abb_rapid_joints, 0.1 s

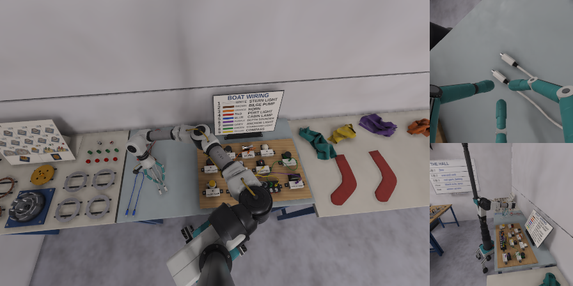R joints 76 9 -97 57 -74 93 -129, 457 59 54, -49 3 -87, 87 -5 -49, 24, tips 0 -18 200, 16 9 199, -16 9 199. Torso joints 446. Base. Camera 33 -42 1099, 38 -27 -89, -59 -81 0
MoveAbsJ [75.9,9.3,-97.1,57.2,-74.1,92.8,-129.2], vmax, fine, tool0;
g_MoveTo 23.8;
Set_thumb [0.0,-18.1,199.6];
Set_index [15.8,9.4,199.4];
Set_middle [-16.0,9.1,199.1];
Set_torso [445.5];
Set_base [0.0,0.0,0.0];

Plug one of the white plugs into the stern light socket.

MoveAbsJ [70.5,5.1,-97.4,44.3,-69.9,97.9,-136.1], vmax, fine, tool0;
g_MoveTo 23.9;
Set_thumb [0.0,-18.1,199.5];
Set_index [15.7,9.3,199.3];
Set_middle [-15.8,9.6,199.0];
Set_base [-0.1,-0.1,0.0];
